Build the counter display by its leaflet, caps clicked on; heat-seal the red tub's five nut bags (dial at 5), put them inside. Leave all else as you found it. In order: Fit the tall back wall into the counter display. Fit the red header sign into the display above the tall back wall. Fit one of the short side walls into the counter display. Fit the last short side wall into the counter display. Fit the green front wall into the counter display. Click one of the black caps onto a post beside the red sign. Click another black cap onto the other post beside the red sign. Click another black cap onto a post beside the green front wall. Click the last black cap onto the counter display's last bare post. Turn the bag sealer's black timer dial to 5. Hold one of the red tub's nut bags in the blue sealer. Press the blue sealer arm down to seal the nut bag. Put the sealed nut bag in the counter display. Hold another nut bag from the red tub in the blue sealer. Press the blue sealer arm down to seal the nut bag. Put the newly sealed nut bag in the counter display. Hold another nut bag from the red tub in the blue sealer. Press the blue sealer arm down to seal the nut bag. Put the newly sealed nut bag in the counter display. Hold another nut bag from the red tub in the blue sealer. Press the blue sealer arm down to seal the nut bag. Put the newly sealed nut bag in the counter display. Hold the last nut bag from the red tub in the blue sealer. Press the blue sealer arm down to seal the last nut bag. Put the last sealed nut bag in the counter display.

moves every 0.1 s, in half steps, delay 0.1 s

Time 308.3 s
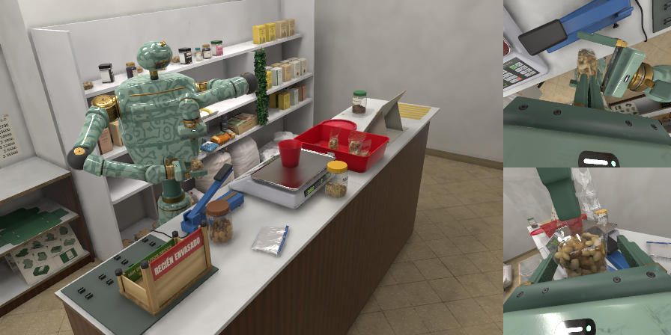C526 R439686631596503529529500404100e318659608 L431671628500600500404500471002e488609671

hold
R484500495
R461500484
R435502472
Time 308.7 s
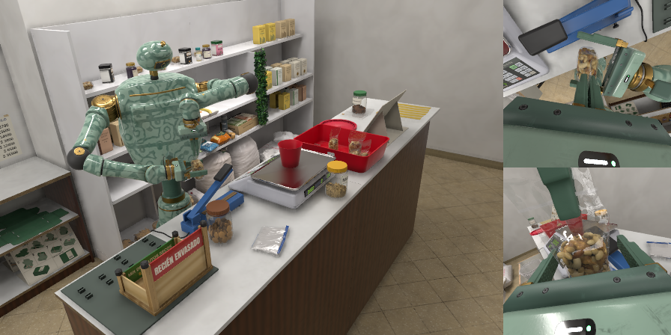C526 R437686630596503529529500404100e315657607 L431671628500600500404500471002e488609671

R420504465
R424504468
R441502475500498500500
R465500484
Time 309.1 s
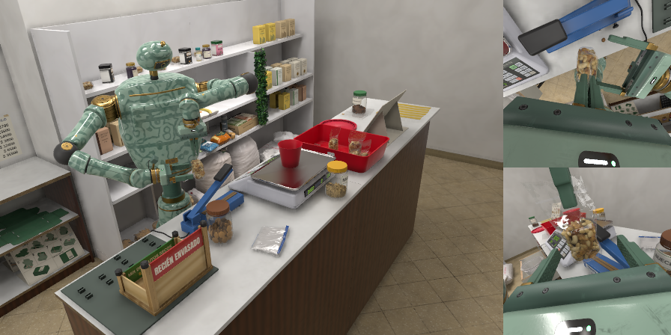C526 R421687623596503529529500404100e303650608 L431671628500600500404500471002e488609671

R486500493
hold
hold
hold
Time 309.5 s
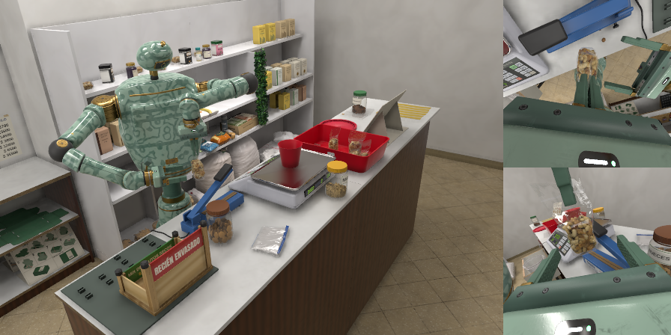C526 R418687622596503529529500404100e302649608 L431671628500600500404500471002e488609671

hold
hold
hold
hold
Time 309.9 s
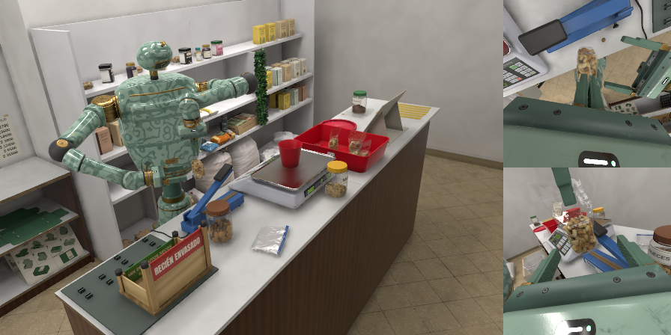C526 R418687622596503529529500404100e302649608 L431671628500600500404500471002e488609671

B502497500
B505492500
B508486500
B512480500
